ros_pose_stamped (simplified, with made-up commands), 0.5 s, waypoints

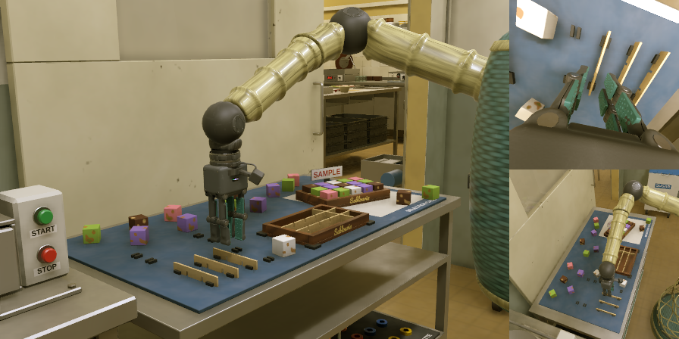R 639 210 71, 0 -1 -100, 16 99 -1, 30. Camera -28 1115 427, 54 -82 -19, -84 -55 -2
pose: {position: {x: 0.6387, y: 0.2103, z: 0.0715}, orientation: {x: -0.082, y: -0.997, z: 0.003, w: 0.001}}
gripper: {position: 0.0300}

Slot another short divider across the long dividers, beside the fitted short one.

pose: {position: {x: 0.6403, y: 0.2119, z: 0.0324}, orientation: {x: -0.078, y: -0.997, z: 0.000, w: -0.001}}
